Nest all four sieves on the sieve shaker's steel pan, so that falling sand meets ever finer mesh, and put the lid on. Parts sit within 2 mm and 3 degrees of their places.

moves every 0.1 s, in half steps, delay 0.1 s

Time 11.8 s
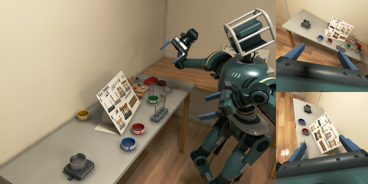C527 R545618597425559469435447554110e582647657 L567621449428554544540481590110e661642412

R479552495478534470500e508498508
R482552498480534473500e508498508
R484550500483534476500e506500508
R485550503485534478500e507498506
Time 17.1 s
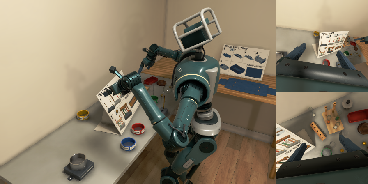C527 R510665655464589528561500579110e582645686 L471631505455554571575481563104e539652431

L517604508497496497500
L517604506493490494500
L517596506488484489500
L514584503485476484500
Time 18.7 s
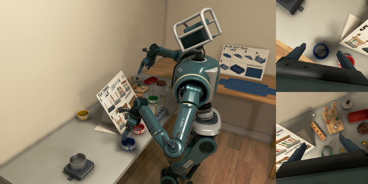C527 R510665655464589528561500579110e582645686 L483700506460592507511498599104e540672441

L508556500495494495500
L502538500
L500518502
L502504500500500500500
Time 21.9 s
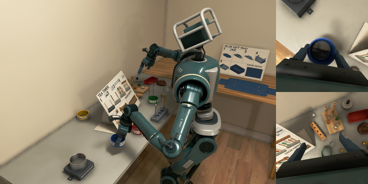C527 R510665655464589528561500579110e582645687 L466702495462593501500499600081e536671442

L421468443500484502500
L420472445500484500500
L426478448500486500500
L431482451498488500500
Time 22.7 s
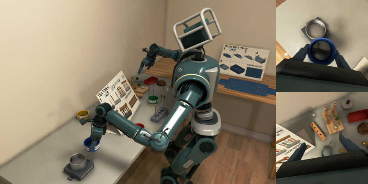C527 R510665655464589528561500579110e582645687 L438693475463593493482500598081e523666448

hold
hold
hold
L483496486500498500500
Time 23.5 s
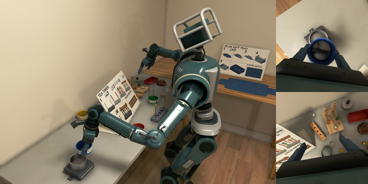C527 R510665655464589528561500579110e582645687 L427693467463593491478500598081e517663452

L463518473
L479524485500498502500
L493524494
L500522498
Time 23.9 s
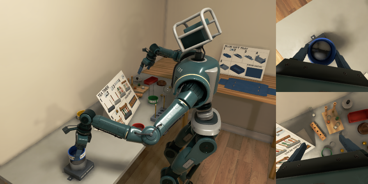C527 R510665655464589528561500579110e582645687 L422697463463592490476501597081e514663454

L500518500
L500516500
L500514500
L500512500
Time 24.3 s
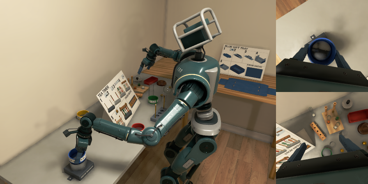C527 R510665655464589528561500579110e582645687 L422701463463592490476501597081e515665454

L500510500
hold
hold
L500504500499500498523
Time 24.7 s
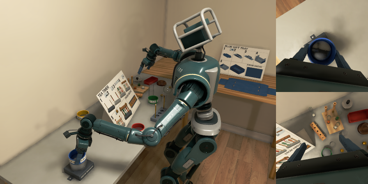C527 R510665655464589528561500579110e582645687 L422702463463592490476500597081e515665454

hold
L500504500500500500500
hold
L500500500
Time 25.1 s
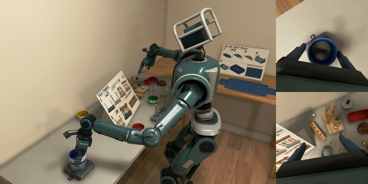C527 R510665655464589528561500579110e582645687 L422703463463592490476501597104e515665455

hold
hold
hold
L501476502
L506452508e496492499
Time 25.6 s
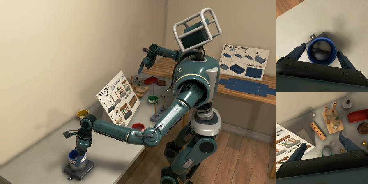C527 R510665655464589528561500579110e582645687 L422702463463592490476501597104e515664454

L526444529500506500500
L549452552500510500500
L565468566500514500500
L571482576500520498500
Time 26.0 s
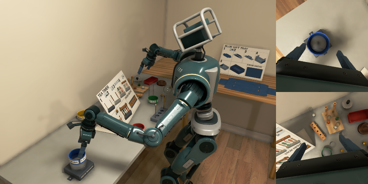C527 R510665655464589528561500579110e582645686 L430691471462592492481501598104e519665451

L572492578500522498500
L572500580500524498500
L574504581500528498500
L574506581500528498500e518520500
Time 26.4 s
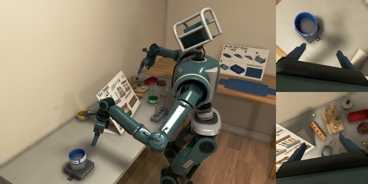C527 R510665655464589528561500579110e582645686 L446689489461592499499501600104e524667448

L572508578500528498500e513522505
L574512581502530499500
L574514579502528499500
L572514578500528498500
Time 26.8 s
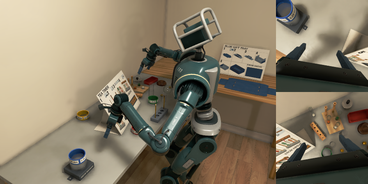C527 R510665655464589528561500579110e582645687 L463691506463592508521500598104e526672449

L572516580500528500500
L570516578500526500500e496516519
L570520578500526498500e490510518
L571524576500524498500
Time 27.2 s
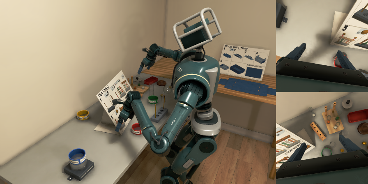C527 R510665655464589528561500579110e582645686 L479695524465592515541501591104e525675453

L571528576502522500500e488520532
L567530573502518500500e484516533
L558534561500512500500e492522535
L545538547500506498500e498518528
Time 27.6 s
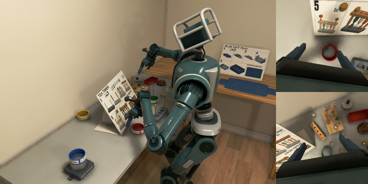C527 R510665655464589528561500579110e582645686 L495701540468592521554500584104e523680461

L524538528e496502507
L508534510e501498494
L502520500
L502506500500502500500
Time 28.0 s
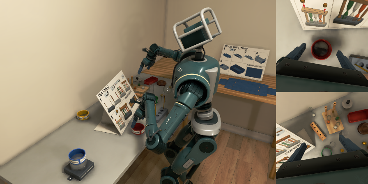C527 R510665655464589528561500579110e582645686 L500709545469593521555499583104e523681462

hold
hold
L500514500
L500528500
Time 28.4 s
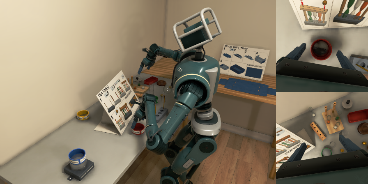C527 R510665655464589528561500579110e582645687 L500709545469592522556499583104e523681462

L500540498
L502544499500500500485
L500536500
L500524500
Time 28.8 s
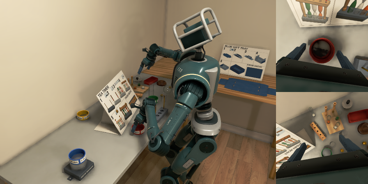C527 R510665655464589528561500579110e582645687 L500718545469593522556499583094e527682460

L500512500
hold
hold
L500500500500500500481
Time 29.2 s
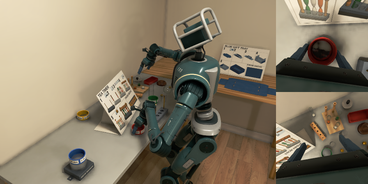C527 R510665655464589528561500579110e582645687 L500720545469593522556499583089e527683460

hold
hold
hold
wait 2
L499476498
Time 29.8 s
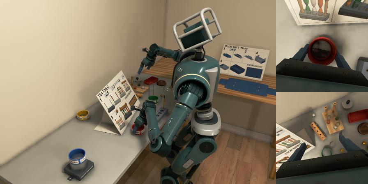C527 R510665655464589528561500579110e582645687 L500720545469593522556499583081e527683460

L494448492
L475430474500494500500
L457426455500488500500
L444432442500484500500
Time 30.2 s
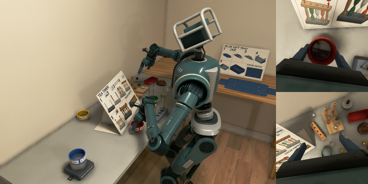C527 R510665655464589528561500579110e582645687 L496708541468592521553499585081e523677457

L436442432500480500500
L433450427500478500500
L431456427500476500500
L429462424500474500500
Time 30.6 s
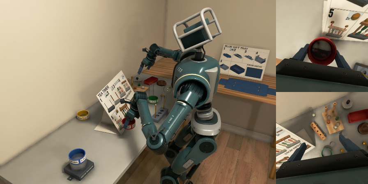C527 R510665655464589528561500579110e582645687 L482696526465593516539499592081e523667449

L427464424500472500500
L428468422498472500500
L430472422498472500500
L428476422500472502500
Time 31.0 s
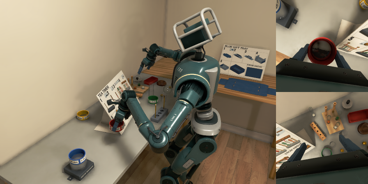C527 R510665655464589528561500579110e582645687 L465688508464593507519500598081e523661444

L428478422500472502500
L428480420498472500500
L426482419498474501500
L426488419500474502500
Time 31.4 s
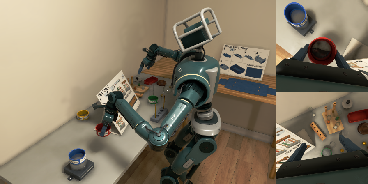C527 R510665655464589528561500579110e582645687 L449684491463593499498500600081e521657444

L426492419500476502500
L424498419498478501500
L427506424498482500500
L437520434500488500500
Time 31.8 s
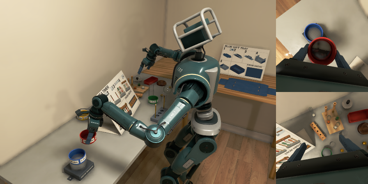C527 R510665655464589528561500579110e582645687 L432682472463593492480501598081e516655448

L451532448
L472538471
L488534489498500501500
L498522500
